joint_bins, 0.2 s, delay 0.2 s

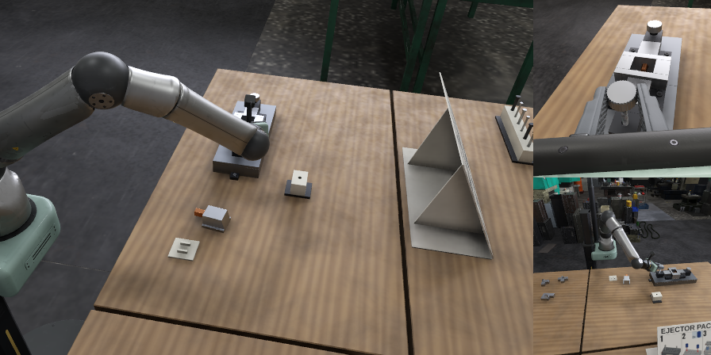R joints 88 49 26 88 56 63 -125, 426 -484 987, 86 31 -39, 34 -94 0, 31. Torso joints 509. Base. Camera -638 -711 1713, 76 10 -64, 18 -98 5

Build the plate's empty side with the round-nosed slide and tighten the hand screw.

128 131 128 129 128 126 125 0 128 128 128 128
